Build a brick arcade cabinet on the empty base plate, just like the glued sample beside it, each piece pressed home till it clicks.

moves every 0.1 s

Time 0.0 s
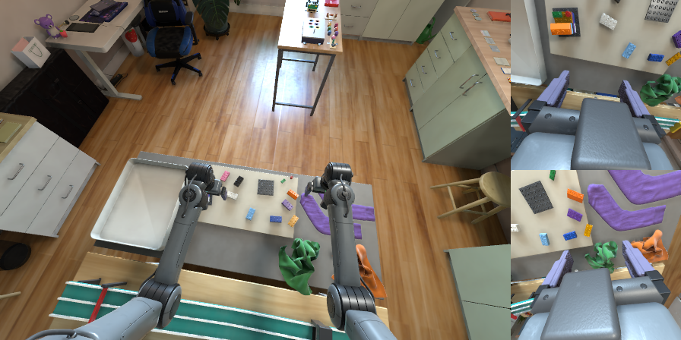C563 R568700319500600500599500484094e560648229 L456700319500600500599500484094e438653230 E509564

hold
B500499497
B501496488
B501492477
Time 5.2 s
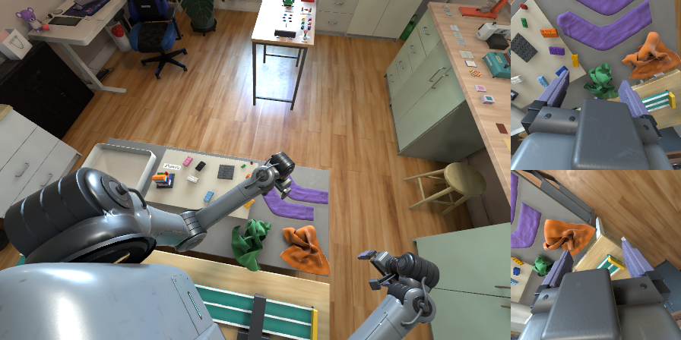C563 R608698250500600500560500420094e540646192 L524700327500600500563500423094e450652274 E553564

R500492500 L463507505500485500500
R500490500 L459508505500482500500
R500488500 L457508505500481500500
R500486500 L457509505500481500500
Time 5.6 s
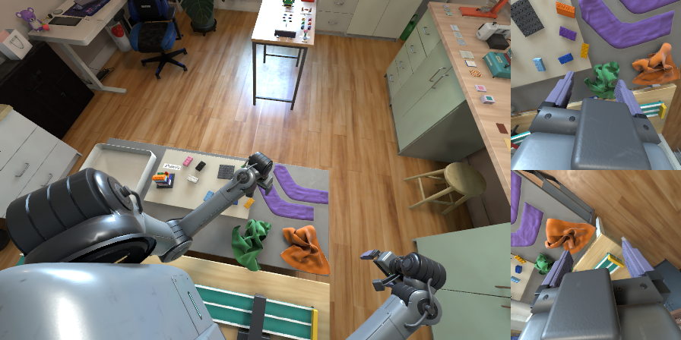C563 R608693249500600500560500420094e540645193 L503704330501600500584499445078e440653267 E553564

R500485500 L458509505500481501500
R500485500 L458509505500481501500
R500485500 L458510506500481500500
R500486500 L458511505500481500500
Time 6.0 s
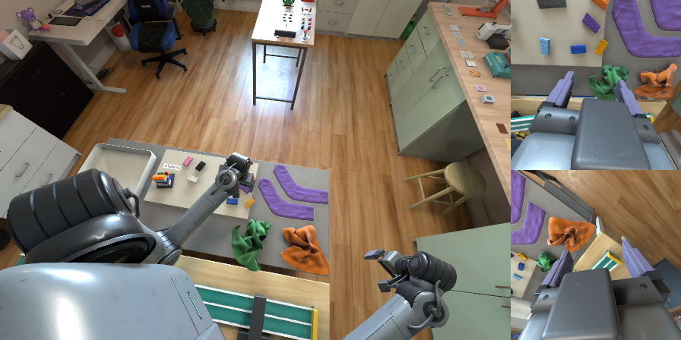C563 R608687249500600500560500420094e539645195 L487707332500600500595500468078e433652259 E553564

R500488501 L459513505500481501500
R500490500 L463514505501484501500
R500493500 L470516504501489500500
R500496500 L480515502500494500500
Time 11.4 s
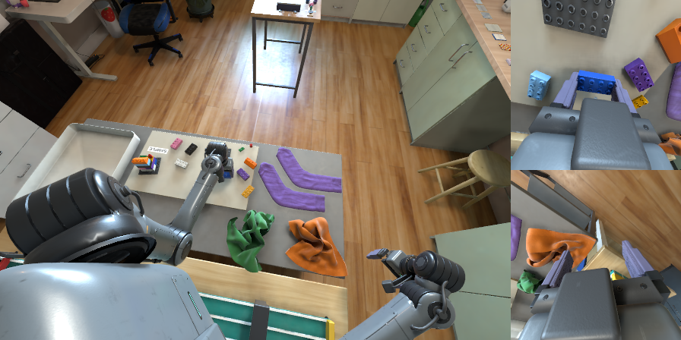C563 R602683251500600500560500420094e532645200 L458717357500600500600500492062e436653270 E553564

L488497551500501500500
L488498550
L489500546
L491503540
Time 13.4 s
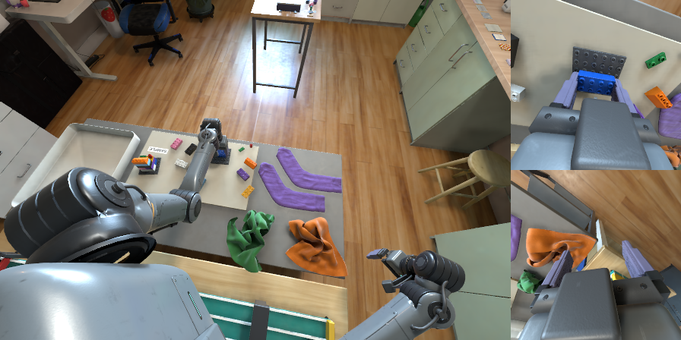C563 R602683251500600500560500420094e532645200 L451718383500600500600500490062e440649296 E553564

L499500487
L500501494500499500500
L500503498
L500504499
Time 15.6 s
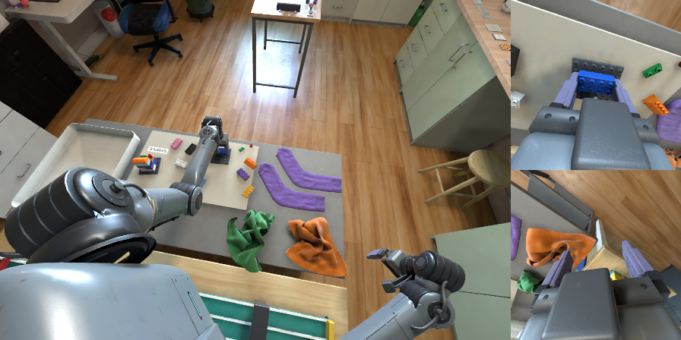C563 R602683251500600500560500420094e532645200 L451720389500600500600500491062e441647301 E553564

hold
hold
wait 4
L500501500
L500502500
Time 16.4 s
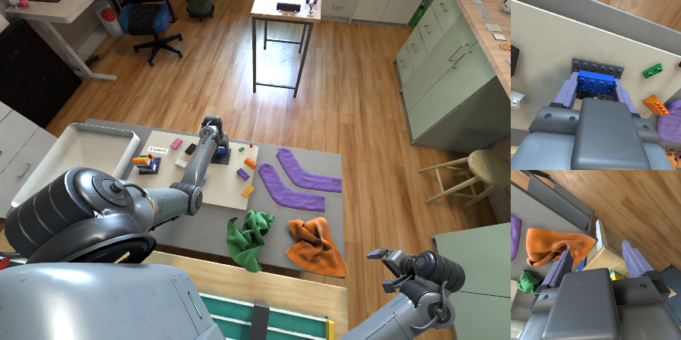C563 R602683251500600500560500420094e532645200 L451720389500600500600500491062e441647301 E553564

L500503500
L500506498
L500510496
L500513495
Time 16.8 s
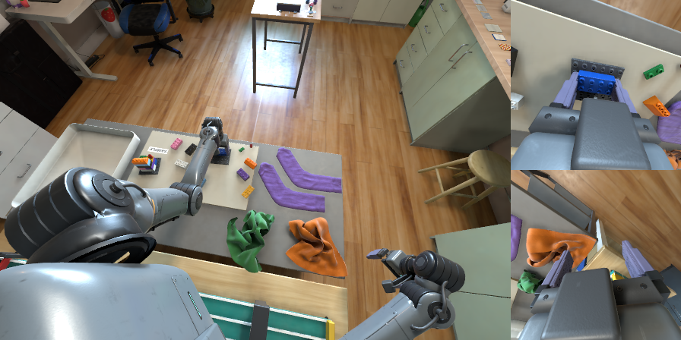C563 R602683252500600500560500420094e532645200 L451721389500600500600500491062e441647301 E553564

L499516494
L499515494
L499513494
L500506497
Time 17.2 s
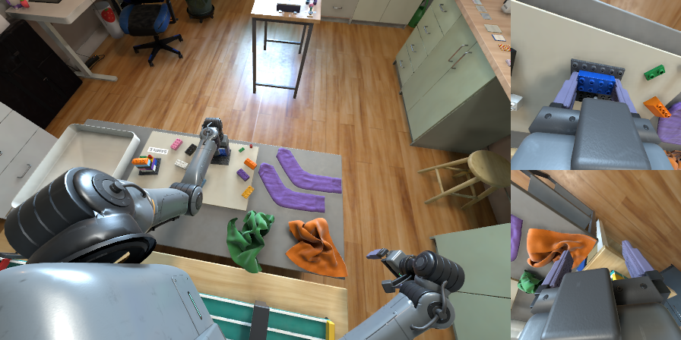C563 R602683252500600500560500420094e532645199 L451722389500600500600500491062e441647300 E553564

L500498499
L500496500
L500497501
hold
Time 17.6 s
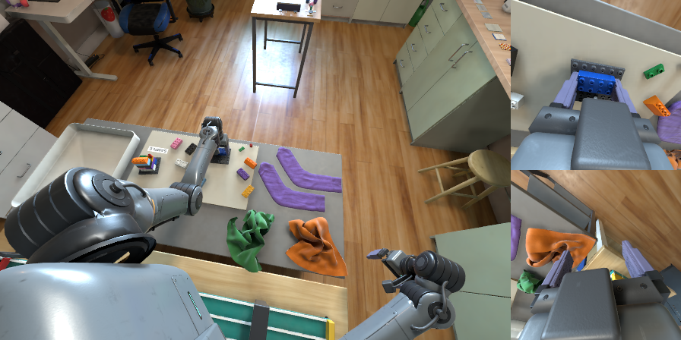C563 R602682251500600500560500420094e532645200 L451721389500600500600500491062e441647301 E553564

hold
hold
L500503500
L500505500500500500512
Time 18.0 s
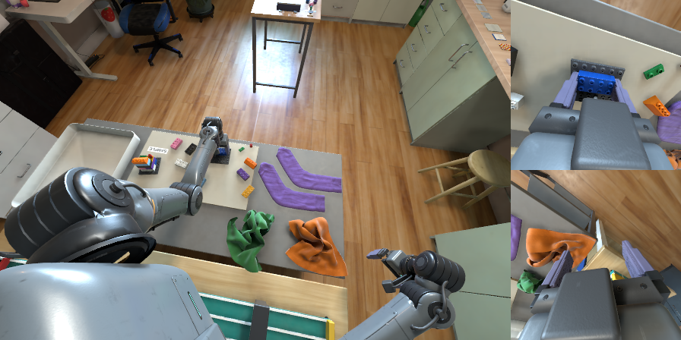C563 R602683251500600500560500420094e532645200 L451721389500600500600500491062e441647301 E553564

hold
L500502500
hold
hold
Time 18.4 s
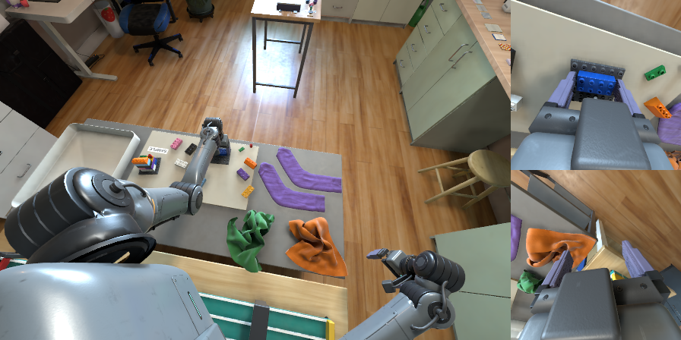C563 R602683251500600500560500420094e532645200 L451722389500600500600500491074e441647301 E553564

hold
L500497500
L499486500
L495476498500501500500
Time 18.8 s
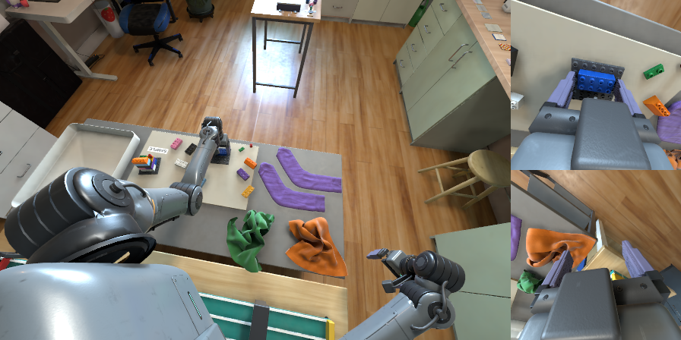C563 R602683251500600500560500420094e532645200 L451720389500600500600500491074e441647301 E553564

L479478492500504500500
L461485486500507500503
L451492482500509500500
L449496482500510500500
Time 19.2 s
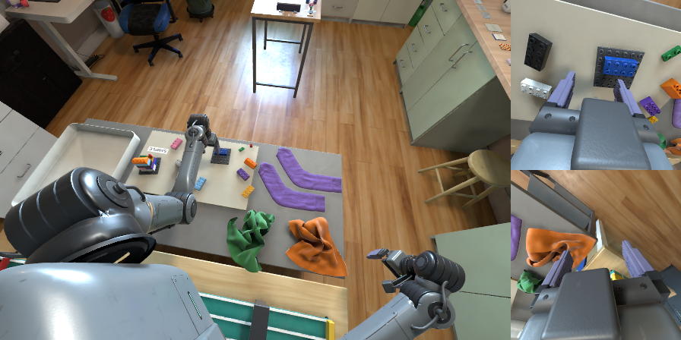C563 R602683251500600500560500420094e532645200 L436712384500600501598500481074e436650293 E553564

L450499483500510501500
L450501483499509501500
L451503482499509500500
L454504483500509500500
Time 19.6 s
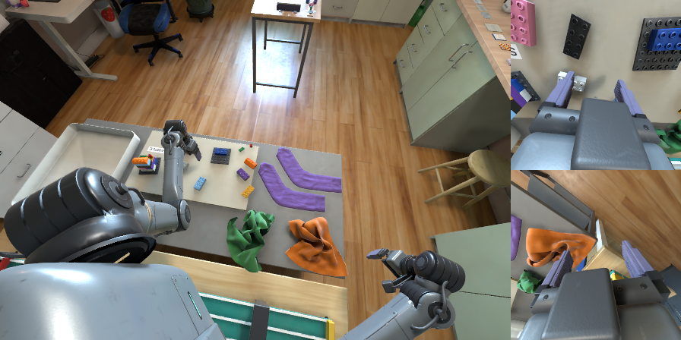C563 R602683251500600500560500420094e532645200 L414712376500600500594500467077e432651287 E553564

L463506487500507500500
L473507491500504500500
L484507495500502501500
L492507497
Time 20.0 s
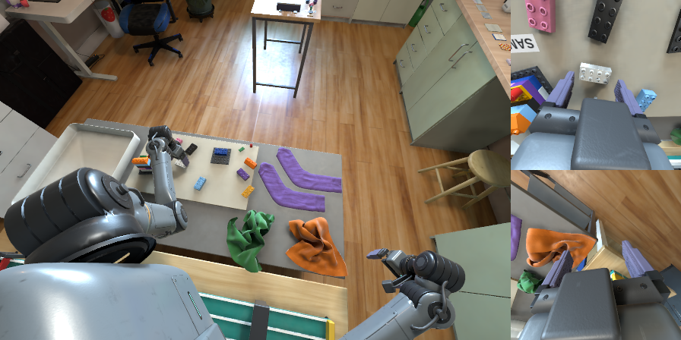C563 R602683251500600500560500420094e532645200 L401715371500600500592500460077e429651286 E553564

L497505499
L499503500500500500500
hold
hold
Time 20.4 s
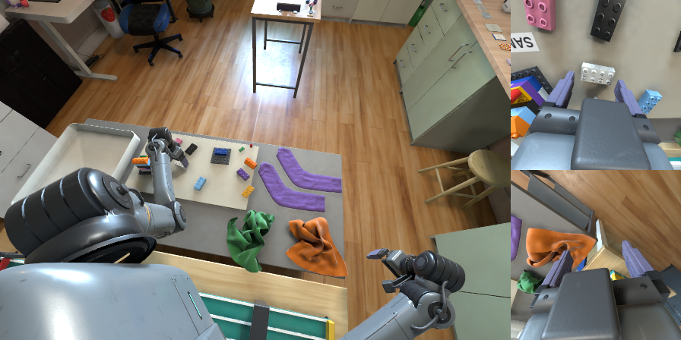C563 R602683251500600500560500420094e532645200 L400717371500600500592500460077e429651286 E553564

hold
L501507501
L502514502
L503514502
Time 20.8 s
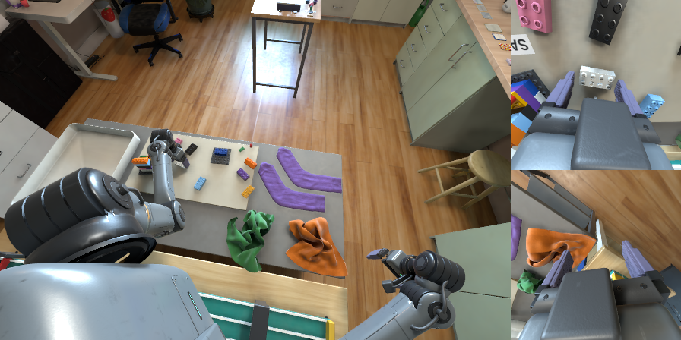C563 R602683251500600500560500420094e532645200 L401721371500600500592500460077e428651286 E553564

L502510501500500500477
L501507500
L500504500
L500502500
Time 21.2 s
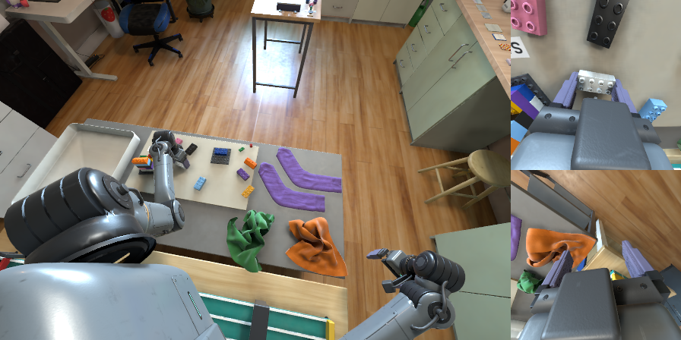C563 R602683251500600500560500420094e532645200 L401723372500600500592500460062e428651287 E553564

hold
L500501500500500500490
L500501500500500500490
L503494500500499500500
L508483501500497500500
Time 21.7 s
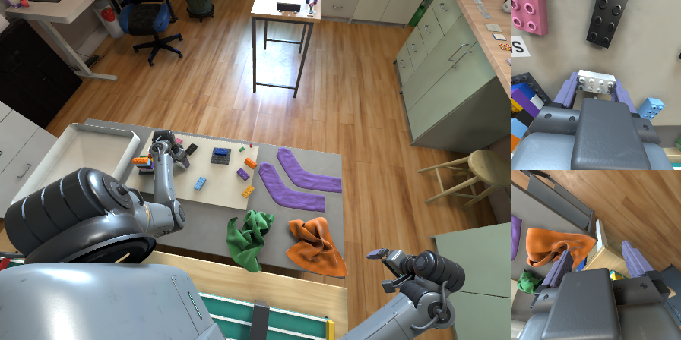C563 R602683251500600500560500420094e532645200 L402721372500600500592500461062e428651287 E553564

L521476504500495500500
L536476507500492500500
L547482509500491500500
L552490509500490499500
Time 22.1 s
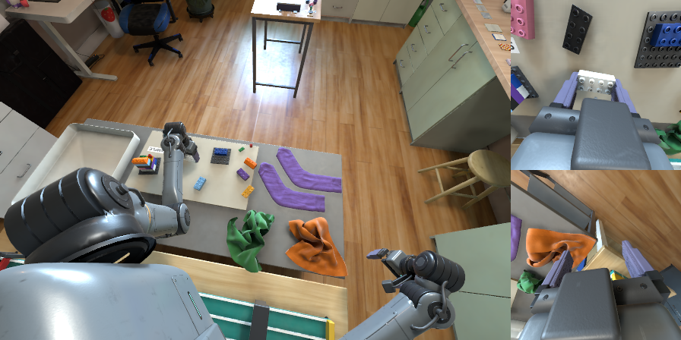C563 R602683251500600500560500420094e532645200 L419712375499600500596501473062e432652285 E553564

L553496509500490499500
L553501510500490500500
L551505510500491500500
L547509509500492500500
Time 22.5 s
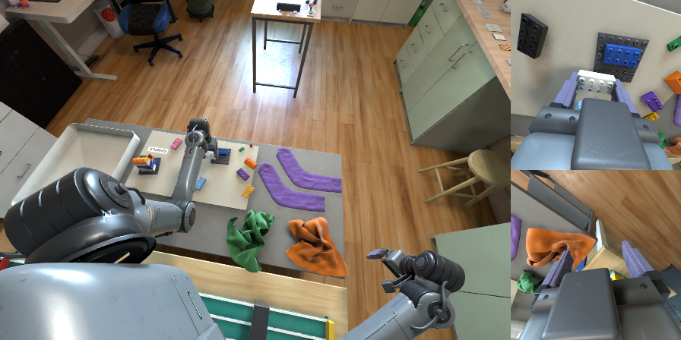C563 R602683251500600500560500420094e532645200 L439713379499600500599501486062e436651288 E553564

L536512506500494500500
L521514504
L508513501
L502509500
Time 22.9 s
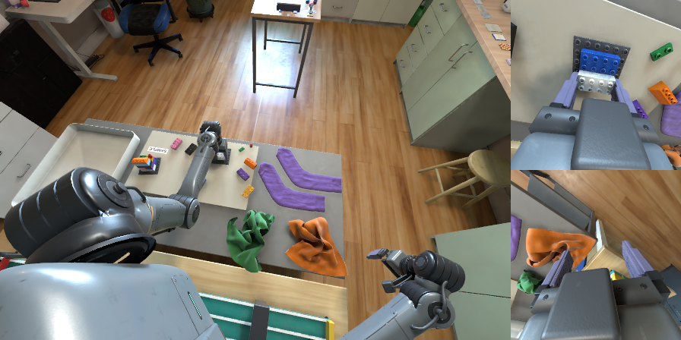C563 R602683251500600500560500420094e532645200 L450719380499600500600501491062e439650292 E553564

L500505500
L500503501
hold
hold
L499500499
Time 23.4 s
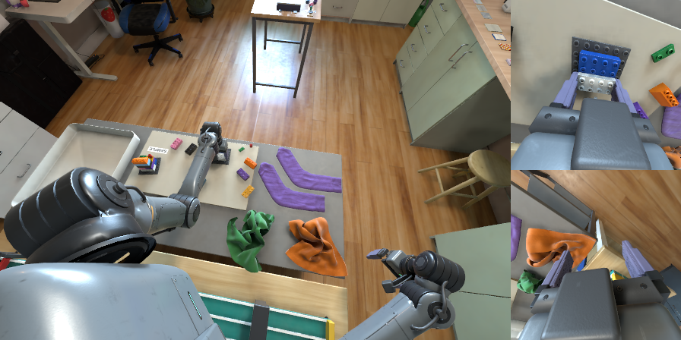C563 R602683251500600500560500420094e532645200 L450720381499600500600501491062e439650292 E553564

hold
hold
hold
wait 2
L500501501
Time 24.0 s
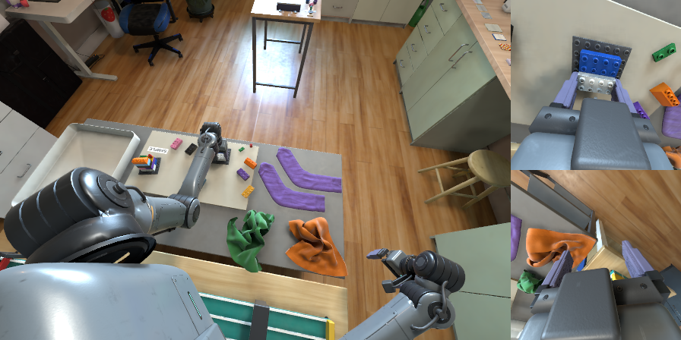C563 R602683251500600500560500420094e532645200 L450720381499600500600501491062e439650292 E553564

hold
L500501501
L500503500
L500506498
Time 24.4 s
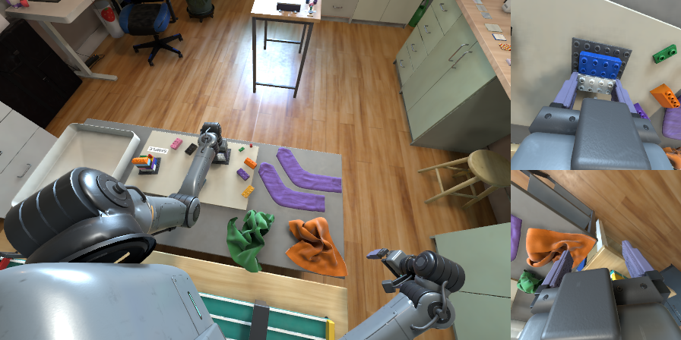C563 R602683251500600500560500420094e532645200 L450721381499600500600501491062e439650292 E553564

L500509497
L500513495
L500516494
L500515494
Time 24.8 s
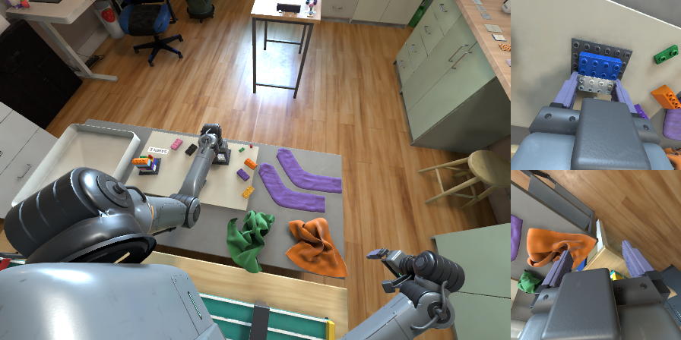C563 R602683252500600500560500420094e532645199 L450722381500600500600500491062e439650292 E553564

L500513495
L500506497
L500498499
L500496500
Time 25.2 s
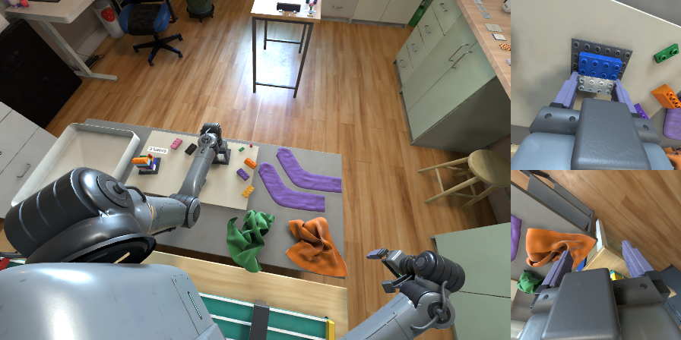C563 R602683251500600500560500420094e532645200 L450721380499600500600501491062e439650292 E553564

hold
hold
hold
hold
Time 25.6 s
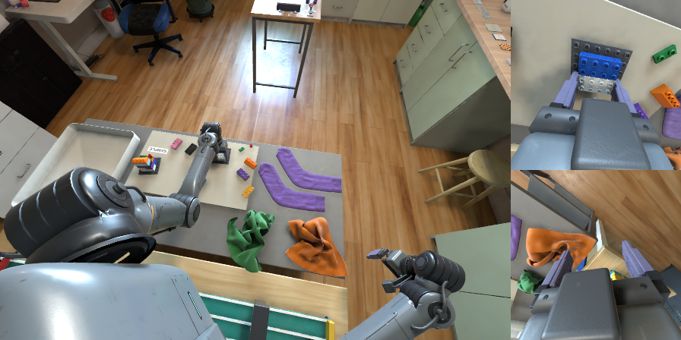C563 R602682251500600500560500420094e532645200 L450721381499600500600501491062e439650292 E553564

hold
hold
L500502500
L500505500500500499512
hold
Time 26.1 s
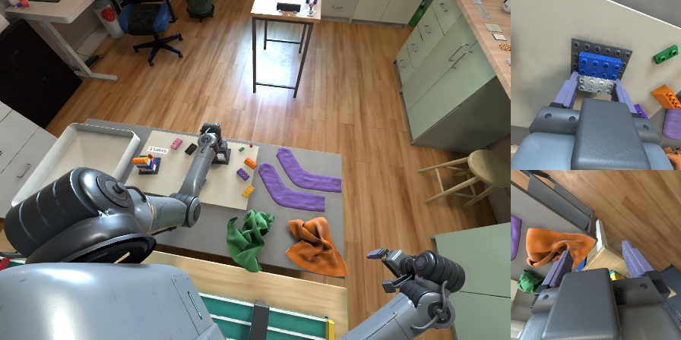C563 R602683251500600500560500420094e532645200 L450722381500600500600500491062e440650293 E553564

hold
hold
hold
hold
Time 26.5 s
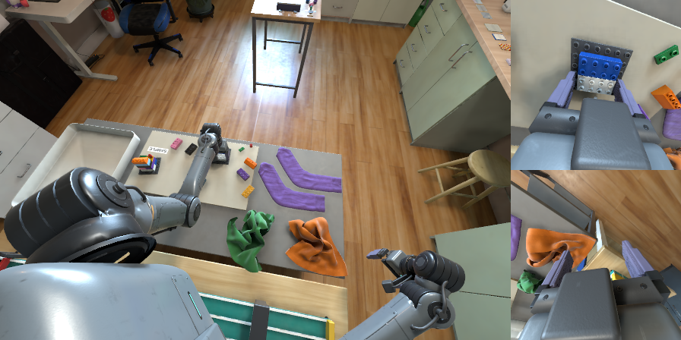C563 R602683251500600500560500420094e532645200 L450722381500600500600500491074e440650293 E553564

L501498500
L501486499
L503476497500502500500
L512478491500508500500
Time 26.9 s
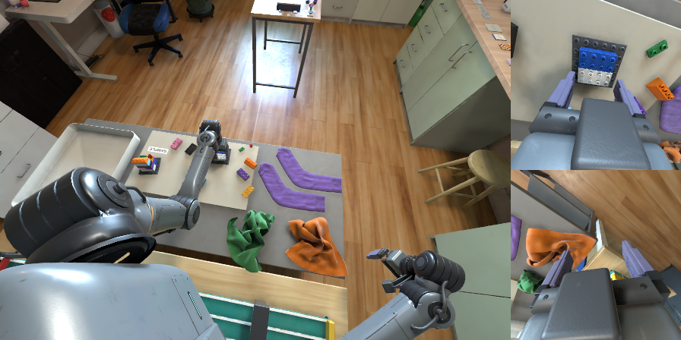C563 R602683251500600500560500420094e532645200 L451715380500600500599500488074e439650291 E553564

L522486483500515500503
L526493478500518500500
L527496478500519500500
L527498479500519500500
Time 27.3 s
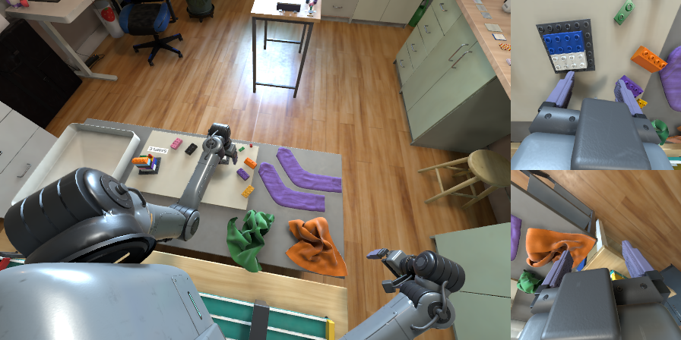C563 R602683251500600500560500420094e532645200 L462712372500600500593500464076e439652284 E553564

L527500479500519500500
L527502478499519500500
L527504478499519500500
L525505481500517500500
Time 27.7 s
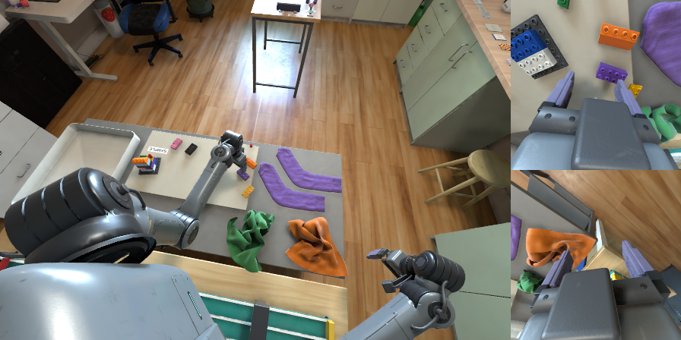C563 R602683251500600500560500420094e532645200 L475713361500600500577500436077e439653279 E553564

L522507483500515500500
L515508488500509500500
L508508493
L503506498
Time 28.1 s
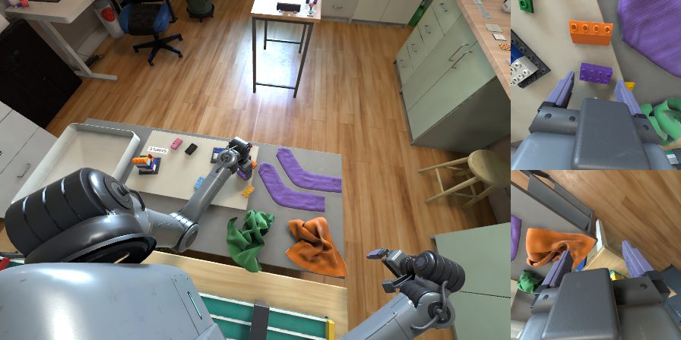C563 R602683251500600500560500420094e532645200 L481716356499600500569501428077e438653277 E553564

L501504500
hold
L500501500
hold
hold
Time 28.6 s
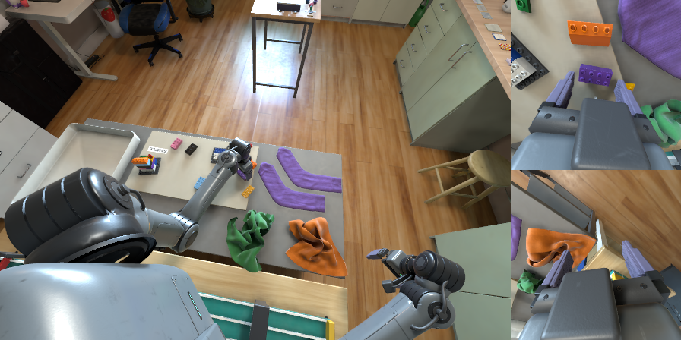C563 R602683251500600500560500420094e532645200 L481717357500600500570500428077e439653277 E553564

L500507501
L500514502
L500513501
L500510500500500500477
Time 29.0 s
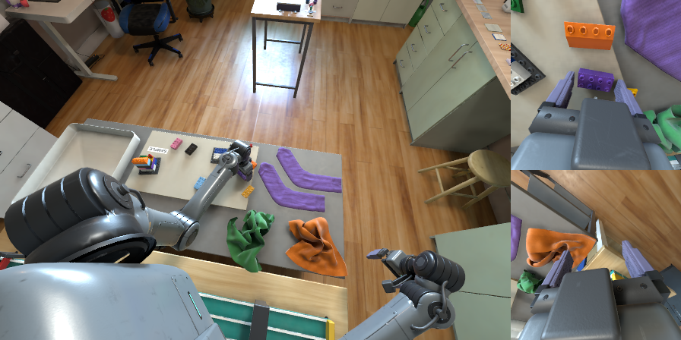C563 R602683251500600500560500420094e532645200 L481722357500600500570500428077e439653278 E553564

L500507500
L500504501
hold
hold
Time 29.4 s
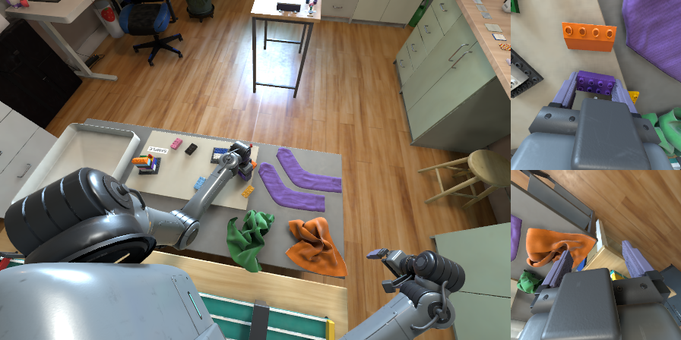C563 R602683251500600500560500420094e532645200 L481723357500600500570500428063e439653279 E553564

L499500500500500500485
hold
L500499500500499500500
L499494501500493499500
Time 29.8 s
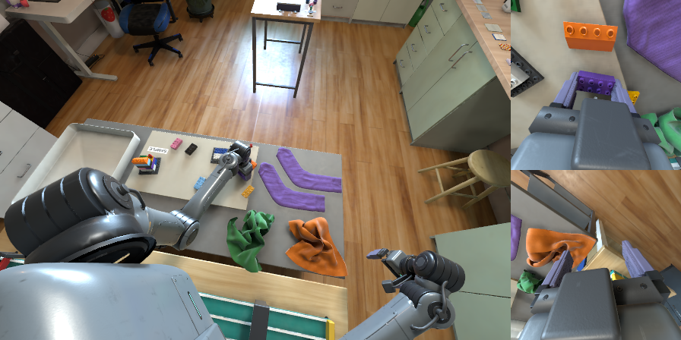C563 R602683251500600500560500420094e532645200 L481723357500600500571500430062e439653278 E553564

L497489503500488500500
L496489504500484500500
L495491506500482500500
L494492506500481500500
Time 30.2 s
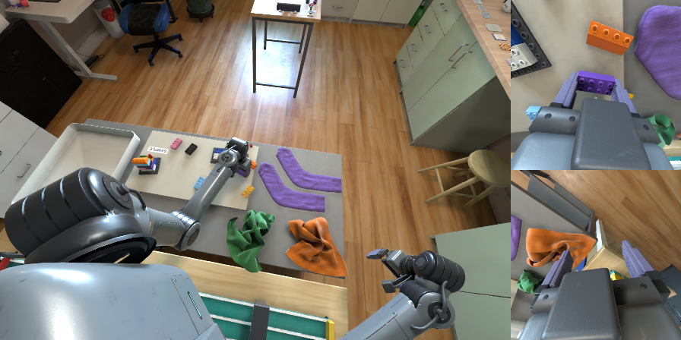C563 R602683251500600500560500420094e532645200 L479718359500600500586500450062e440653278 E553564

L494493506500481500500
L494494507500481500500
L493495508500481500500
L493495508500481500500
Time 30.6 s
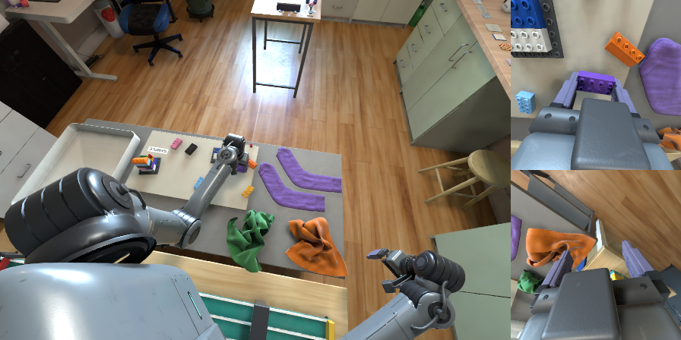C563 R602683251500600500560500420094e532645200 L476716362500600500597500477062e440653279 E553564

L493496507500481501500
L493496507500481501500
L492496508500481500500
L492497508500481500500
